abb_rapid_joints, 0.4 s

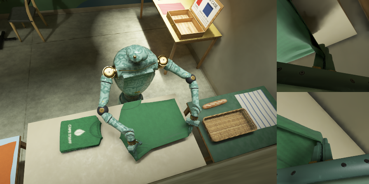R joints 68 28 -78 68 36 -49 -159, 715 -194 894, 79 5 -62, 53 -58 62, 3. L joints 75 52 -91 66 -68 26 102, 663 345 897, 66 -40 -64, 72 58 38, 3. Torso joints 342. Base. Camera 886 -345 2293, -46 23 -86, 32 95 8
T_ROB_R: MoveAbsJ [68.3,28.2,-78.4,68.5,36.3,-49.1,-159.4], vmax, fine, tool0;
T_ROB_R: g_MoveTo 2.7;
T_ROB_L: MoveAbsJ [75.0,51.9,-91.1,66.0,-68.2,26.1,102.0], vmax, fine, tool0;
T_ROB_L: g_MoveTo 2.8;
Set_torso [341.9];
Set_base [0.0,0.0,0.0];

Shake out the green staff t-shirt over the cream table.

T_ROB_R: MoveAbsJ [70.9,23.6,-81.1,55.7,27.9,-35.9,-156.8], vmax, fine, tool0;
T_ROB_R: g_MoveTo 3.3;
T_ROB_L: MoveAbsJ [75.8,47.0,-91.9,61.4,-69.1,23.7,105.5], vmax, fine, tool0;
T_ROB_L: g_MoveTo 3.0;
Set_base [0.2,0.1,0.0];
